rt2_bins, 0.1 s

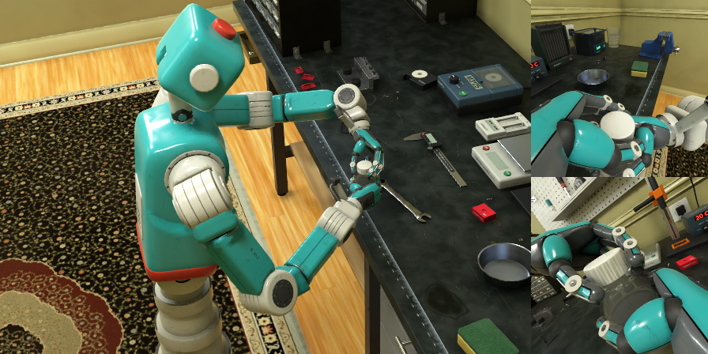R 406 58 106, 18 98 -4, 98 -17 6, 13, tips 10 15 79, 12 41 80, 2 36 81, -8 40 79, -19 50 72. L 393 28 139, -55 -58 -60, -73 68 0, 21, tips 10 -15 82, 15 -46 83, 4 -46 83, -7 -26 44, -14 -25 39. Camera -71 -1331 1165, 16 80 -58, 97 -24 -7

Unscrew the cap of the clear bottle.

0 128 128 128 128 128 128 255 128 128 128 128 128 128 128 128 128 128 128 128 128 128 128 128 128 128 128 128 128 197 128 127 128 128 130 128 128 128 128 128 128 128 128 128 128
